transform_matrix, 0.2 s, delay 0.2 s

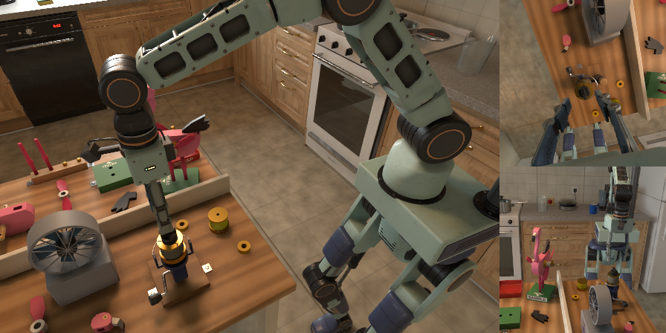R 593 -96 259, 0 1 -100, 9 -100 -1, 56. Base. Camera 592 390 761, -28 -71 -65, -93 38 -1
matrix: 0.996 0.086 -0.003 0.593 0.086 -0.996 0.014 -0.096 -0.002 -0.014 -1.000 0.259; gripper: 0.056
base: 0.000 0.000 0.000

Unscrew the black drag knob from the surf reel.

matrix: 0.995 0.095 0.004 0.590 0.095 -0.995 0.012 -0.097 0.005 -0.012 -1.000 0.248; gripper: 0.047
base: 0.000 0.000 0.001
